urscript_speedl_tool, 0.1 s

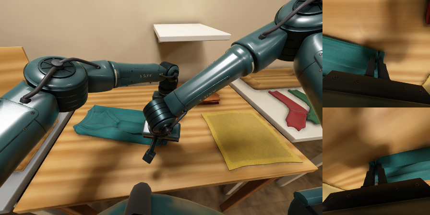R 5 389 281, 5 93 37, -99 -1 14, 10. L 22 391 394, -1 100 -7, 99 0 -13, 10. Base. Head -8 40. Camera 1187, 0 64 77, 100 0 0

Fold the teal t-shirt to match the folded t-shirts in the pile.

speedl(in_tool([-0.008, 0.006, 0.003, -0.01, 0.06, 0.00]), a=5) # right
rq_move(240) # right
speedl(in_tool([-0.007, 0.002, 0.003, 0.00, 0.00, 0.00]), a=5) # left
rq_move(240) # left
set_base([0.000, 0.000, 0.00])
set_head([0.00, 0.00])
